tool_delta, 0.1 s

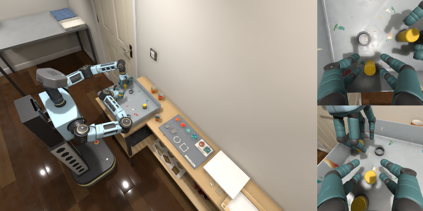R -257 1110 967, 40 62 68, 86 0 -51, 44, tips 19 -30 131, 19 30 131, -19 30 131, -19 -29 131. L -224 1118 1070, 10 98 -14, -81 0 -59, 45, tips 19 30 131, 19 -31 131, -19 -30 131, -19 30 131. Base. Camera 1174, 6 79 60, 100 -8 0

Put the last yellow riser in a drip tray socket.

R492500507500499500494t500503500i500496500m500496500r500505500 L498500512499500500494t500496500i500505500m500505500r500496500 B500500500
